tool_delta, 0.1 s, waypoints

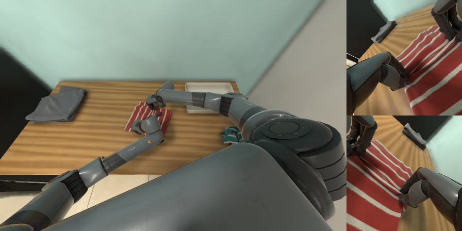R -142 670 481, -1 100 0, -98 -1 20, 0, tips 17 33 123, 24 48 124, 6 50 124, -13 48 121. L -196 669 313, -2 100 1, 91 2 -41, 0, tips 16 -36 124, 24 -52 125, 6 -52 125, -13 -48 121. Base. Head -22 58. Camera 1487, 0 85 53, 100 0 0

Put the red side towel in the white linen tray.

R500499504500500500500t506540480i498477487m500487493r500499500 L499499504500500499500t507459478i498523488m500516492r500500500 B500500500 E501500
